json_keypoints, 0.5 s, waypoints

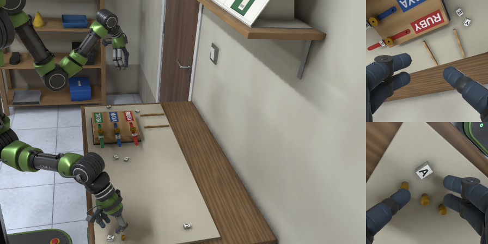R 396 -429 72, 6 13 -99, -69 72 5, 35, tips 0 -27 145, 12 26 146, -12 25 147. L 532 344 309, 18 -23 -96, 53 84 -11, 35, tips 0 27 145, 12 -25 147, -12 -26 146. Base. Camera 320 -1244 957, 28 82 -51, 96 -27 10
{"right": {"points": [388.0, -444.5, 191.2, 414.8, -449.5, 71.1, 376.6, -409.4, 73.7], "thumb": [0.0, -26.9, 145.3], "index": [11.5, 25.8, 146.4], "middle": [-11.5, 25.4, 146.8]}, "left": {"points": [510.7, 372.3, 423.6, 546.3, 367.7, 305.8, 517.1, 321.3, 311.7], "thumb": [0.0, 26.6, 145.2], "index": [11.5, -25.4, 146.6], "middle": [-11.5, -25.8, 146.4]}, "base": [0.0, 0.0, 0.000]}

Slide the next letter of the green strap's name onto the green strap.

{"right": {"points": [388.5, -445.0, 148.2, 414.9, -450.9, 28.0, 378.3, -409.7, 30.7], "thumb": [0.0, -26.7, 145.3], "index": [11.5, 26.7, 146.6], "middle": [-11.5, 25.1, 146.8]}, "left": {"points": [511.0, 372.2, 423.6, 546.6, 367.6, 305.8, 517.3, 321.1, 311.7], "thumb": [0.0, 26.1, 145.2], "index": [11.5, -25.7, 146.6], "middle": [-11.5, -26.4, 147.2]}}
